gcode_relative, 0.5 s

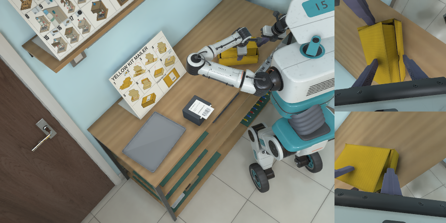R 452 17 83, 42 29 -86, -21 -89 -40, 0. L 438 155 100, 42 -14 -90, -85 28 -44, 79. Base. Camera -659 738 1400, 56 -4 -83, -31 -94 -15

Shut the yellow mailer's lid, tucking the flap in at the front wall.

T2 G91 G1 X-5.0 Y1.8 Z-27.7 A3.1 B9.0 C0.2 S78.3
